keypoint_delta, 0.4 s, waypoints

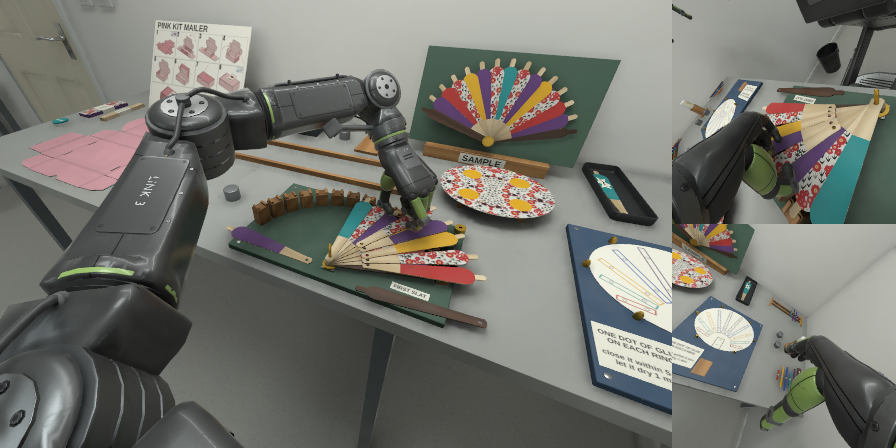R 556 91 34, 0 100 0, 58 0 82, 96, tips 15 -12 123, 21 106 124, 4 106 125, -13 107 122, -28 104 102. L 115 350 425, 2 100 -3, -55 3 83, 21, tips 17 -22 106, 17 -72 107, 6 -44 74, -10 -40 66, -21 -39 59. Base. Head 35 40. Camera 1253, 0 64 77, 100 0 0

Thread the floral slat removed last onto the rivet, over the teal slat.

R499500500501500500501499500 L501515499497500504502500496t500501500i500500500m500500499r500499499l500500500 B501500500
